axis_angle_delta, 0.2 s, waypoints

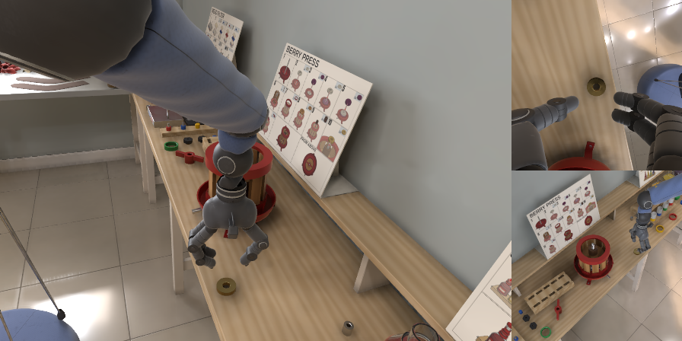R 607 -501 860, -1 -1 -100, -89 46 0, 54, tips 0 -41 167, 15 35 162, -15 35 162. Base. Camera 305 -1028 1452, 49 72 -50, 85 -52 8

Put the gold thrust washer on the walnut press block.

position: -0.3 -0.5 -3.2; rotation: -0.14 -0.19 -0.97 1.6; gripper: 4.4; thumb: 0.0 0.7 0.1; index: 0.0 -0.6 -0.2; middle: 0.0 -0.6 -0.2
base: 0.0 0.0 0.0
